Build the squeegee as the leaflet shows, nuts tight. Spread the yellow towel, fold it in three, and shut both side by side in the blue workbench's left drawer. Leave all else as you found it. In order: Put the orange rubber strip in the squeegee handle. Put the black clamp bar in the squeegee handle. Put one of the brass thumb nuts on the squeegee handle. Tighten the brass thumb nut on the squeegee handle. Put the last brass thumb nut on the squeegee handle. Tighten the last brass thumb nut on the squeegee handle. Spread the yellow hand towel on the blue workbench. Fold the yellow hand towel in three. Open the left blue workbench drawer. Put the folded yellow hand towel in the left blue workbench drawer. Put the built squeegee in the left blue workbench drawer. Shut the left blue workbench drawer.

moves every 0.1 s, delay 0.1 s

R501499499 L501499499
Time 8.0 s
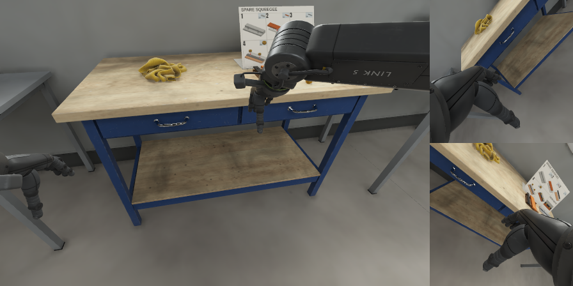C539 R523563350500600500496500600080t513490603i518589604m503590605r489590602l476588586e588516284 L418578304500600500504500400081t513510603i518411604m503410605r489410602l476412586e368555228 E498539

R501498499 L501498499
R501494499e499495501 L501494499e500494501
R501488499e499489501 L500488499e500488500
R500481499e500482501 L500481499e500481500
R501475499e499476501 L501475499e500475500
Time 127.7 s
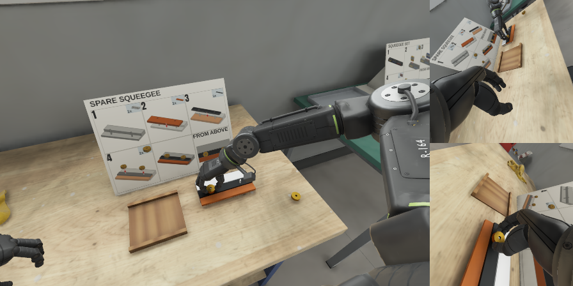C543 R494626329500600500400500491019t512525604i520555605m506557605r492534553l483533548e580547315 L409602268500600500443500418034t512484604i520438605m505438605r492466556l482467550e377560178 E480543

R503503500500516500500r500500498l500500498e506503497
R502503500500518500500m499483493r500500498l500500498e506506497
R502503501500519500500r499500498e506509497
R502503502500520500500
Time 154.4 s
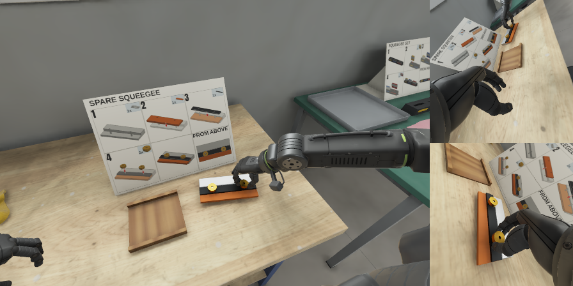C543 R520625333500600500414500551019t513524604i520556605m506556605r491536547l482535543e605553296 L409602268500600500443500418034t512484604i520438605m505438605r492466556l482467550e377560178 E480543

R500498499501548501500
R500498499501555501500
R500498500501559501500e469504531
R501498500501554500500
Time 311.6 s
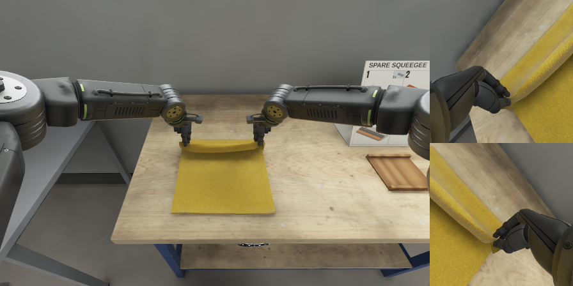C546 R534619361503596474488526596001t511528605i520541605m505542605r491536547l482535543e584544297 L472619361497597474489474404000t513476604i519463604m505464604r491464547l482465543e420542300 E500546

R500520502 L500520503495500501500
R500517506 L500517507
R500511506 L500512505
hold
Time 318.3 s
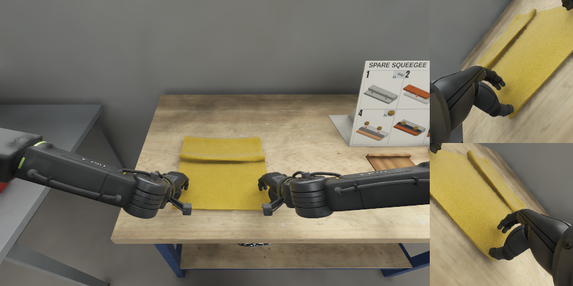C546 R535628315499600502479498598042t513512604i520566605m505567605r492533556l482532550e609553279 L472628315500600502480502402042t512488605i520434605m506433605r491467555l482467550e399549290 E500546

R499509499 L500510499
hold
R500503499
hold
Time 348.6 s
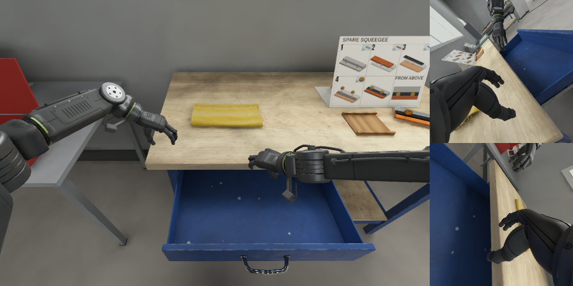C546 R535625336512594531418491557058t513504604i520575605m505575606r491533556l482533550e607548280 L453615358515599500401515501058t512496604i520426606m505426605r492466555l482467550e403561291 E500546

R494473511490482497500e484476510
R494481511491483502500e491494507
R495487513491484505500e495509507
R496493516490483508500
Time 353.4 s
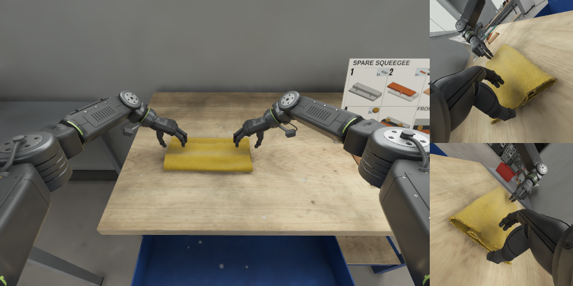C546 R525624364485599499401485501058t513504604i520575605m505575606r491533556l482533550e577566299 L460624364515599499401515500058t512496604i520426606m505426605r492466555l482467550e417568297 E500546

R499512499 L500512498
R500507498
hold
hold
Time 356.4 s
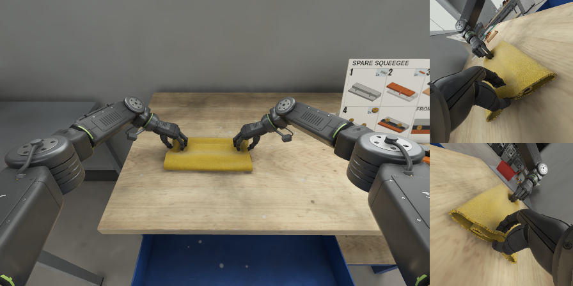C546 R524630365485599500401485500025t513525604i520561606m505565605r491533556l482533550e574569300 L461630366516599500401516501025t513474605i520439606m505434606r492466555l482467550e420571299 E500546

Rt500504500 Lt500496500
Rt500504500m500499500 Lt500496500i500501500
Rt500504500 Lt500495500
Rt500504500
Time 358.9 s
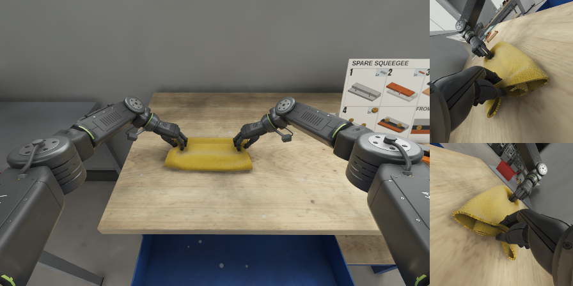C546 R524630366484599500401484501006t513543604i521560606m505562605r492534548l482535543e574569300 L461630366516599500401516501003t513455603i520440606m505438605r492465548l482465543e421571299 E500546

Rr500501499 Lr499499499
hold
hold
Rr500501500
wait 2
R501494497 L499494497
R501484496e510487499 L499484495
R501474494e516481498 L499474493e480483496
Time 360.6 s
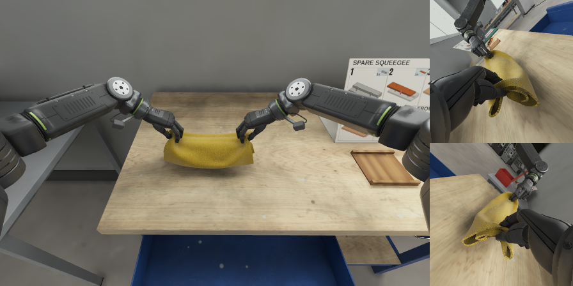C546 R524608354485599501401485501005t513543604i520559606m506561605r492536547l482535543e590555294 L461608355514599501401514500003t513455603i520440606m505438605r491464547l482465543e402559291 E500546

R501471473 L499471473
R501480481 L499480481
Rt504530482
hold
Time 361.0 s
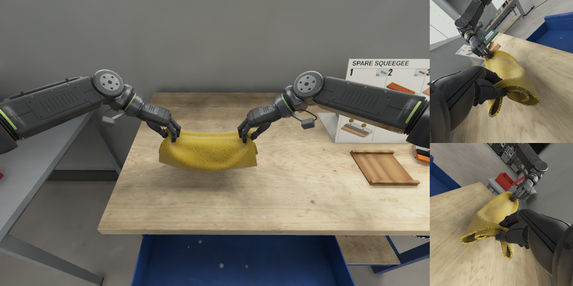C546 R524600347485599501401485501005t513542604i521559606m506561605r492536547l482535543e597549290 L461600347515599501401515501003t513455603i520440606m505438605r491464547l482465543e395554286 E500546

L500498498
hold
hold
hold
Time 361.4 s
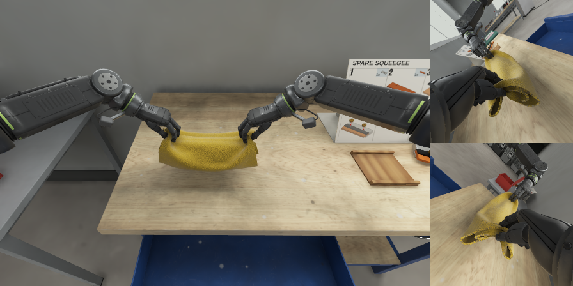C546 R524599346485599500401485501005t513542604i521559606m506561605r492536547l482535543e598549289 L461599347515599500401515501003t513455603i520440606m505438605r491464547l482465543e394553286 E500546

hold
R501500492509501499500 L499500492509499500500
R501500485518503499500 L499500485518497500500
R501500478525504500500 L499500478525496500500
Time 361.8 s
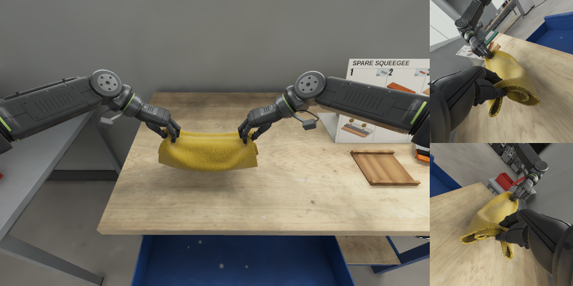C546 R524599346485599502401485501005t513542604i521559606m506561605r492536547l482535543e598549289 L461599346515599502401515501003t513455603i520440606m505438605r491464547l482465543e393553285 E500546

R500499475528504500500 L500499474527496500500
R500500475528503500500e524489473 L500500474528496500500i498519494
R500500477528503500500e519486476 L500501475528496499500e475497466
R500501477528503500500e517490477 L500502476528496499500
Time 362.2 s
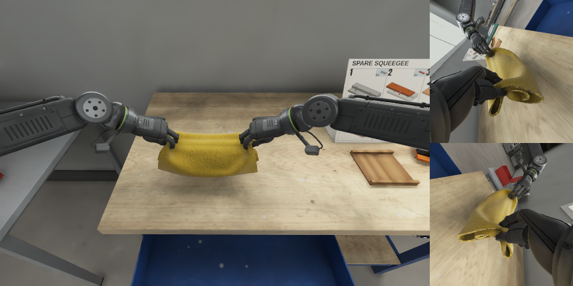C546 R525600340487593535401486501005t513542604i521559606m506561605r492536547l482535543e607546281 L461600340513593534401514500003t513454603i520440606m505438605r491464547l482465543e384553275 E500546

R499501475527503500500e519511476 L500501476528496499500
R498501473527502501500 L500501475528496499500
R498501475527503501500 L502501475527497499500
R500500483520502501500 L502500481520498499500
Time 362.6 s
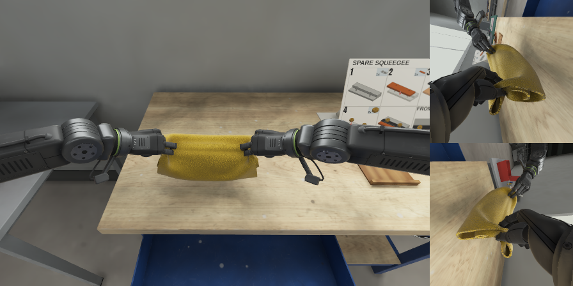C546 R525600333489578561401486500005t513542604i521559606m506562606r492536547l482535543e614548272 L461600334510578562401514499002t513454602i521440605m505438605r491464547l482465543e377552264 E500546

L502499488
R500498497505501500500
R500499499
hold
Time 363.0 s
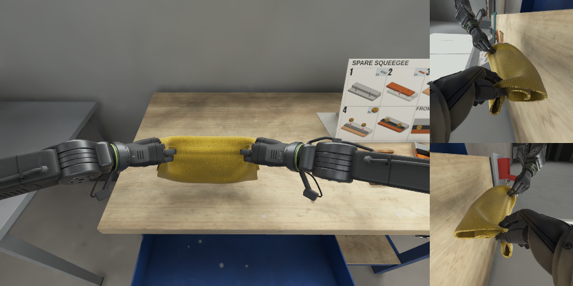C546 R524600331490569571401485500005t513542604i521558606m506561606r492536547l482535543e617556268 L461600331510569572401515499002t513454603i521441605m505439605r491464547l482465543e374556259 E500546

hold
hold
R501509496 L500509497
R501519494 L500519495
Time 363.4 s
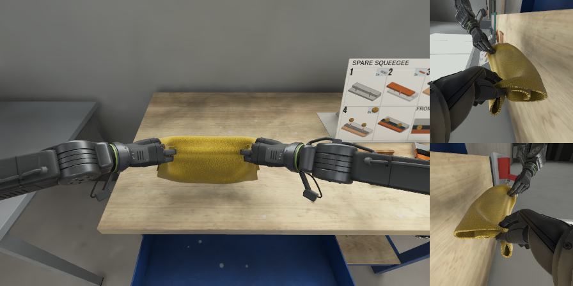C546 R524600331490569572401485500005t513542604i521558606m506561606r492536547l482535543e617556268 L461600331510569572401515500002t513454603i521441605m505439605r491464547l482465543e374556258 E500546

R501526493 L500526493
R500527491 L500527491
R500525490 L500525490
R500522490 L500522489
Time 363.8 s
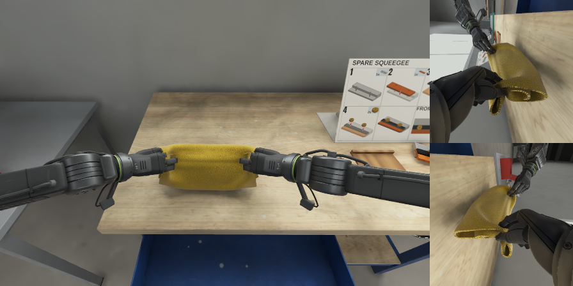C546 R524608329490569572401485500005t513542604i521558606m506561606r492536547l482535543e617560267 L461608329510569572401515500002t513454603i521441605m505439605r491464547l482465543e375560258 E500546

R500520490 L500520489
R501517490 L499518490
R501512492 L499512493
hold
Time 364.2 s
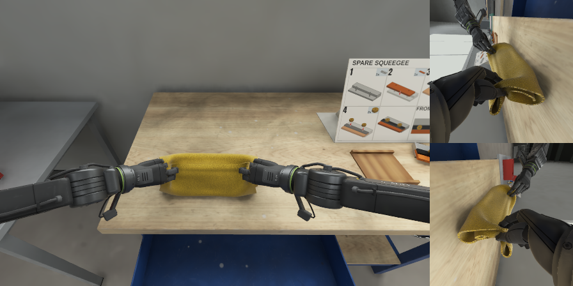C546 R525614326490569572401485500005t513542604i521558606m506561606r492536547l482535543e617565265 L461614326510569572401515500002t513454603i521441605m505439605r491464547l482465543e375564256 E500546

R500502498
hold
hold
hold
R501503497 L500501498
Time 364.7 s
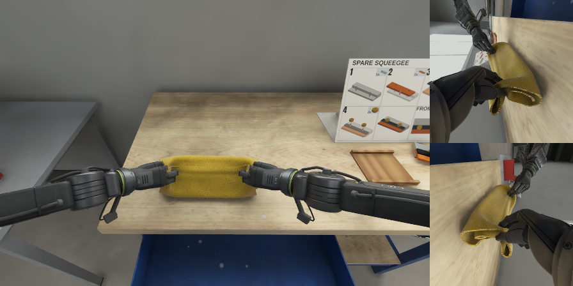C546 R524615325490569572401485500005t513542604i521558606m506561606r492536547l482535543e617567265 L461615325510569572401515500002t513454603i521441605m505439605r491464547l482465543e374565256 E500546

R501507496 L500502497
R501510495 L500503496
R500510495 L500503496
R500507496
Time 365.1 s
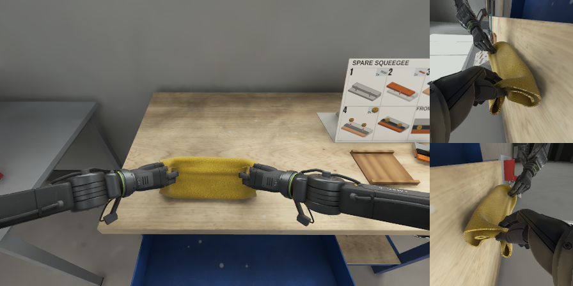C546 R525617325490569572401485500005t513542604i521558606m506561606r492536547l482535543e617568264 L461616325510569572401515500002t513454603i521441605m505439605r491464547l482465543e374566256 E500546

hold
R501501499
hold
hold
R500501504504500500500 L500500503502500500500
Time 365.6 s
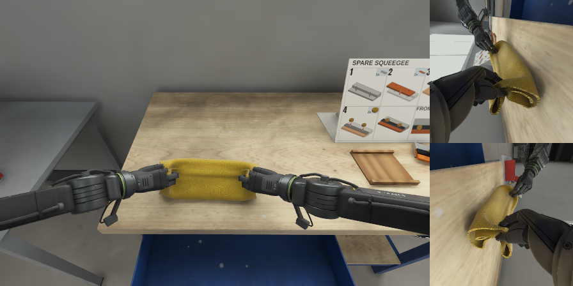C546 R524619324490569572401485500005t513542604i521558606m506561606r492536547l482535543e617569264 L461617324510569572401515500002t513454603i521441605m505439605r491464547l482465543e374566255 E500546

R500502509508501500500 L500501508504500500500
R500503513510502500500 L500502511505499500500
R500502515512502500500 L500502513506499500500
R501502516512502500500 L500502513506499500500
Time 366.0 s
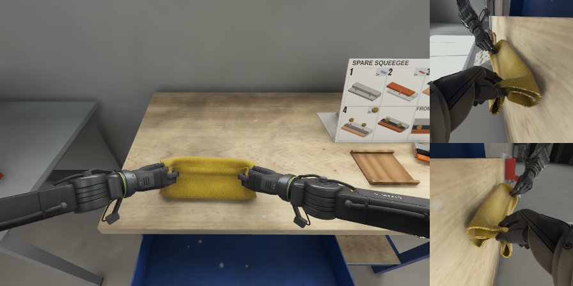C546 R524620327490564576401485500005t512542604i521558606m506561606r492536547l482535543e616572264 L461617327510567574401515500002t513454602i521441605m505439605r491464547l482465543e375567256 E500546

R501502514511502500500 L500501512506499500500
R501502510508501499500 L499500508
L499500504
hold
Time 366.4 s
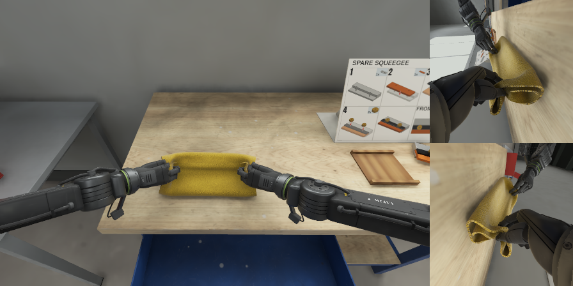C546 R524620332491555583401485500005t512542604i521558606m506561606r492536547l482535543e615577263 L461618331509562578401515500002t513454602i521441605m505439605r491464547l482465543e376571257 E500546

hold
hold
R501491496499500500500 L500492496
R501482492497500500500 L500486493
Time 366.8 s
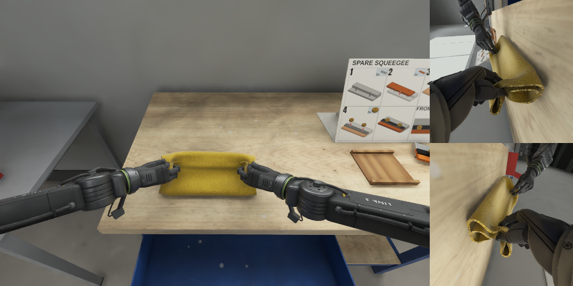C546 R524620332492554584401485500005t512542604i521558606m506561606r492536547l482535543e614578263 L461618331509562578401515500002t513454602i521441605m505439605r491464547l482465543e376571257 E500546

R501474489495500500500 L500480490
R500471486493499500500 L500478488
R501471484491499500500 L501476486498500500500
R502472482489498500500 L501476484494501500500
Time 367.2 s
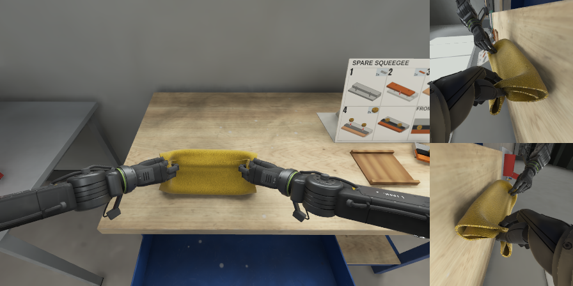C546 R524613329491559581401485500005t512542604i521558606m506561606r492536547l482535543e616572263 L461612328509562578401515500002t513454602i521441605m505439605r491464547l482465543e375568255 E500546

R503473480484498500500e507461501 L502476481488502500500
R504474477480497500500 L503476478482503500500
R505475476477497500500 L503476476478503500500
R505476474476497500500 L504476474477504500500
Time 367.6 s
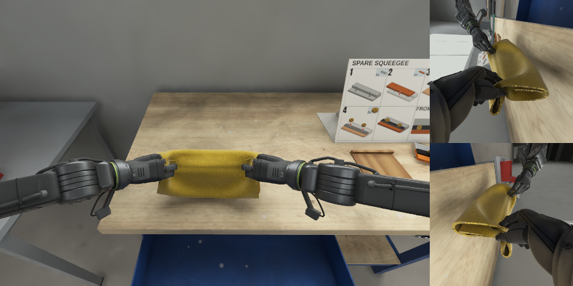C546 R525605322489572569401485500005t512542604i521558606m506561605r492536547l482535543e619561263 L462605322510572569401515499002t513454602i521441605m505439605r491464547l482465543e373561255 E500546

R504476474476496500500 L504477474477504500500
R504478475478496501500 L504478475478504500500
R502484482484497501500 L503484481484503500500
hold
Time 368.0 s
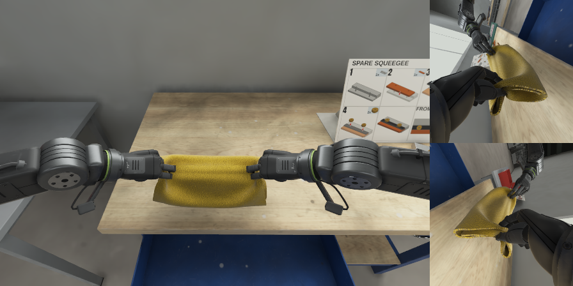C546 R527598314487587548401485500005t513543604i521558606m506561605r492536547l482535543e620551261 L463599314513586549401515499002t513454602i521441605m505439605r491464547l482465543e373554255 E500546

R500496495
hold
hold
hold
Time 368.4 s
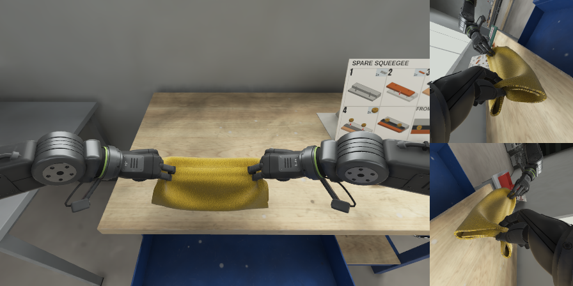C546 R527597312486589544401485500004t513543604i521558606m506561605r492536547l482535543e621549261 L464597312513589544401515500001t513454602i521441605m505439605r491464547l482465543e373553255 E500546

hold
R503506488494499500500 L502506488494501500500
R505513476488498500500 L504513476488502500500
R507521463482497500500 L507521463482503500500
R508526455478497500500 L508525455478503500500e501502503
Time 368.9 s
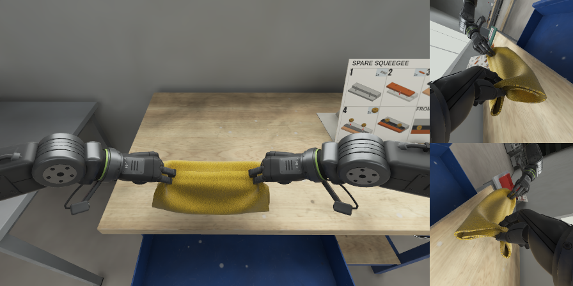C546 R528599309486591539401485500005t513543604i521558606m506561605r492536547l482535543e621549259 L464599309514591539401515500001t513454602i521441605m505439605r491464547l482465543e373553255 E500546

R509529451476496500500 L509529451476503500500
R509531450475496500500 L509531450475504500500
R508533451477496500500e503508491 L508534452476504500500
R507536453480497500500 L507536454479503500500
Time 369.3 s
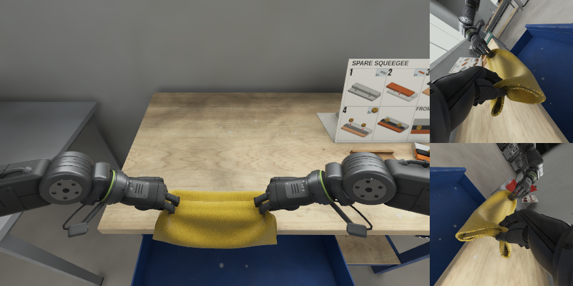C546 R530608294485598515401485500004t513543604i521559606m506561605r492536547l482535543e623552255 L467608294515598515401515500001t513454602i521441605m505439605r491464547l482465543e373555256 E500546

R506538456487498500500 L506538456
R505540458 L505540458494501501500
R505541460499500499500 L505542460
R504542462501500499500 L504543462501500500500
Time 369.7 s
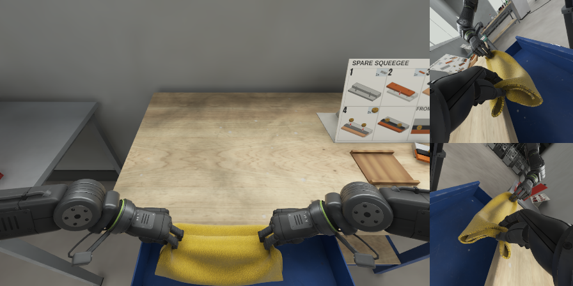C546 R533621279485599498401485500004t513543604i521559606m506561605r492536547l482535543e624556251 L469621279515599498401515499001t513454602i521441605m505439605r491464547l482465543e374559257 E500546

R504543465502500500500 L504544465502500500500
R503544469502500500500e499518495 L503545468503500500500
R503544474e498519499 L502544473
R502543480 L502543480
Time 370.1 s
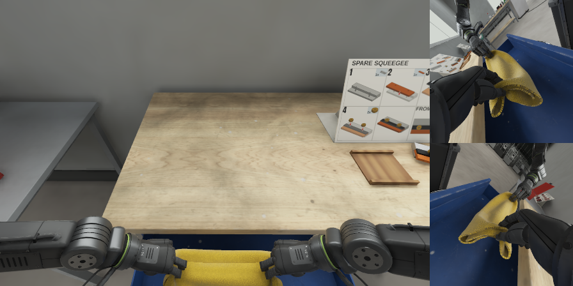C546 R534635268485599499401485500004t513543604i521559606m506561605r492536547l482535543e625560248 L471635268514599499401514500001t513454602i521441605m505439605r491464547l482465543e375567256 E500546

R501542488 L501541488
R500540496 L500540495
R500536502 L500537501
R500532507 L500533506
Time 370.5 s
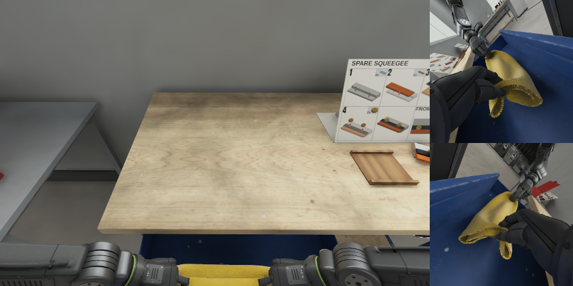C546 R534649264485599500401485500004t513543604i521559606m506561605r492536547l482535543e623567251 L471649264514599500401514500001t513454602i521441605m505439605r491464547l482465543e377575256 E500546

R500527509 L499529509
R500525510 L499526510
R501523511 L499523510
R501521510501500499500 L500521510
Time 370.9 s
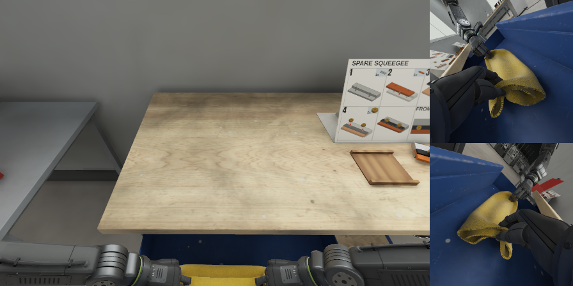C546 R534659266485599500401485500004t513543604i521559606m506561605r492536547l482535543e619572257 L471660266515599500401515500001t513454602i521441605m505440605r491464547l482465543e380579260 E500546

R501515507 L500514507
R501508504
hold
hold
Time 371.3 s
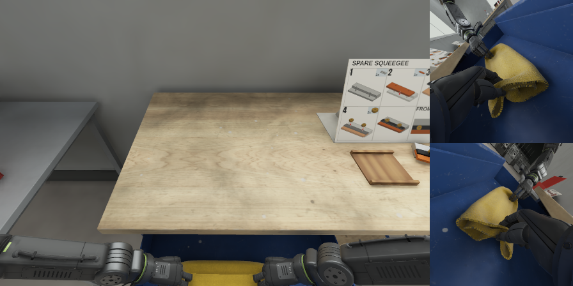C546 R534665269485599500401485500004t513543604i521559606m506561605r492536547l482535543e616574262 L471665269515599500401515500001t513454602i521441605m505440605r491464547l482465543e383581263 E500546

L499500500
hold
hold
hold
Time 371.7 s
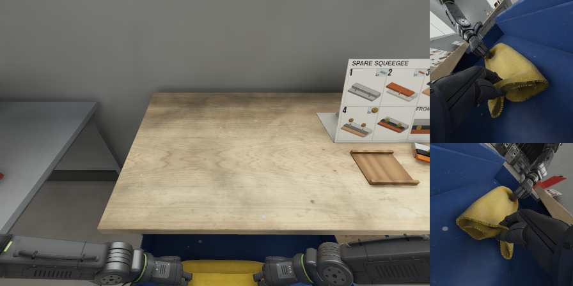C546 R535665269486599500401486500005t513543604i521559606m506561605r492536547l482535543e616574262 L471665269514599500401514500001t513454602i521441605m505439605r491464547l482465543e383581263 E500546

E495503
E484508
E474513
E477512
hold
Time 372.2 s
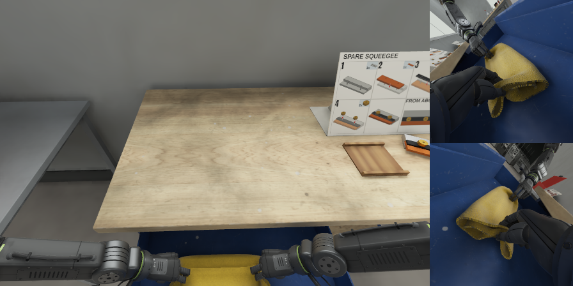C548 R532665271486599500401486495005t513543604i521559606m506561605r492536547l482535543e614573269 L469665268514599501401514495001t513454602i521441605m505439605r491464547l482465543e381581257 E497547

hold
hold
hold
hold
hold
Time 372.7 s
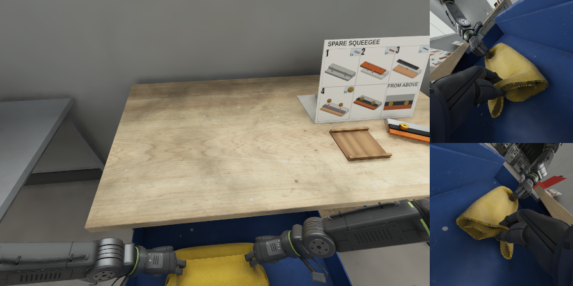C549 R530664273486599499402486490005t513543604i521559606m506561605r492536547l482535543e612573275 L467664267514599502402514490001t513454602i521441605m505439605r491464547l482465543e379580252 E494549

R499500502500501499500 L499500503500498502500
R500500507500502497500 L499501507500497503500
R500500510500504495500 L498501510499496505500
R501501511500504494500 L497501511499496505500
R501501508501503495500 L497500508500497505500
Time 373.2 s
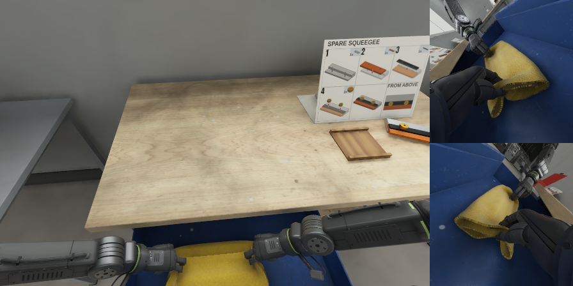C549 R530664275487599499401487491005t513543604i521559606m506561605r492536547l482535543e612574273 L466664268512599502402512488001t513454602i521441605m505439605r491464547l482465543e380581251 E494549

R501500505501502497500 L498500504500498503500
hold
hold
hold
